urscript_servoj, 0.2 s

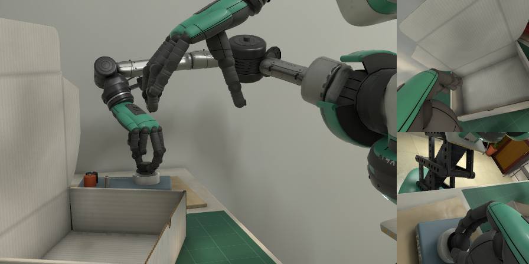R joints 130 48 -129 65 144 -104 -123, 515 -336 76, 0 -1 -100, -69 73 -1, 20, tips 15 30 124, 24 64 125, 6 67 125, -10 43 56, -22 42 51. L joints 126 36 -75 113 83 -101 75, 463 50 245, -1 0 -100, -100 0 1, 96, tips 15 12 123, 21 -106 124, 4 -106 125, -13 -107 122, -28 -104 102. Torso joints 170. Base. Camera 560 661 296, -16 -98 -15, -99 16 -1
servoj([2.2758, 0.8400, -2.2512, 1.1284, 2.5185, -1.8074, -2.1460]) # right
rq_move(201) # right
set_thumb([0.015, 0.030, 0.124]) # right
set_index([0.024, 0.064, 0.125]) # right
set_middle([0.006, 0.067, 0.125]) # right
set_ring([-0.010, 0.043, 0.056]) # right
set_little([-0.022, 0.042, 0.051]) # right
servoj([2.1971, 0.6249, -1.3050, 1.9660, 1.4414, -1.7563, 1.3068]) # left
rq_move(0) # left
set_thumb([0.015, 0.012, 0.123]) # left
set_index([0.021, -0.106, 0.124]) # left
set_middle([0.004, -0.106, 0.125]) # left
set_ring([-0.013, -0.107, 0.122]) # left
set_little([-0.028, -0.104, 0.102]) # left
set_torso([0.170])
set_base([0.000, 0.000, 0.0000])

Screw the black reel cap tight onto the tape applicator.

servoj([2.3518, 1.0274, -2.2494, 1.3051, 2.5222, -1.5358, -1.7029]) # right
rq_move(240) # right
set_thumb([0.019, 0.064, 0.108]) # right
set_index([0.021, 0.047, 0.119]) # right
set_middle([0.006, 0.047, 0.117]) # right
set_little([-0.021, 0.042, 0.051]) # right
servoj([2.1973, 0.6212, -1.3064, 1.9618, 1.4402, -1.7564, 1.3056]) # left
set_base([0.000, 0.000, -0.0002])
